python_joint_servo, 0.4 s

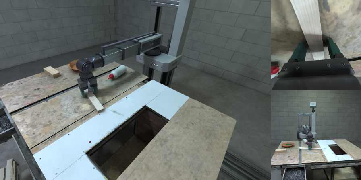R joints -2 140 140 0 -90 -75, 729 26 17, 0 0 -100, 97 -23 0, 66. Torso joints 413. Camera 1059 650 552, -62 -50 -60, -66 75 6
arm.servo_j([-0.038, 0.140, 0.140, -0.001, -1.575, -1.303])
arm.gripper.move(0.066)
torso.move(0.413)

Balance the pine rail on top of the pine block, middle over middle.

arm.gripper.move(0.032)
